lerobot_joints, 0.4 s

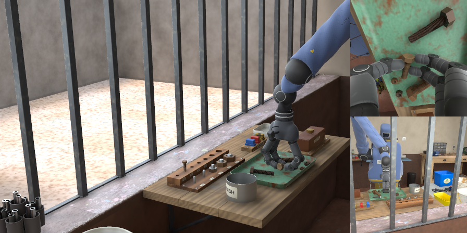R joints 141 -1 -140 114 -27 30 -165, 649 72 18, 0 1 -100, 100 6 0, 12, tips 0 -20 158, 15 20 159, -15 10 159. Torso joints 511. Base. Camera -481 1350 684, 78 -57 -27, -60 -80 -4
{"j1.pos": 140.5, "j2.pos": -0.7, "j3.pos": -140.3, "j4.pos": 113.9, "j5.pos": -26.8, "j6.pos": 29.9, "j7.pos": -165.1, "grip.pos": 8, "thumb_x.pos": 0.0, "thumb_y.pos": -19.7, "thumb_z.pos": 158.1, "index_x.pos": 15.2, "index_y.pos": 20.0, "index_z.pos": 159.3, "middle_x.pos": -15.2, "middle_y.pos": 9.7, "middle_z.pos": 159.4, "t1.pos": 511.1, "forward.pos": 0.0, "left.pos": 0.0, "turn_left.pos": 0.0}

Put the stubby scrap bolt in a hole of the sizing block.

{"j1.pos": 137.4, "j2.pos": 10.6, "j3.pos": -135.9, "j4.pos": 111.6, "j5.pos": -19.9, "j6.pos": 24.4, "j7.pos": -158.5, "grip.pos": 0, "thumb_x.pos": 0.0, "thumb_y.pos": -13.1, "thumb_z.pos": 154.8, "index_x.pos": 15.2, "index_y.pos": 14.9, "index_z.pos": 157.2, "middle_x.pos": -15.2, "middle_y.pos": 3.8, "middle_z.pos": 156.4, "t1.pos": 511.0, "forward.pos": 0.0, "left.pos": 0.0, "turn_left.pos": 0.0}
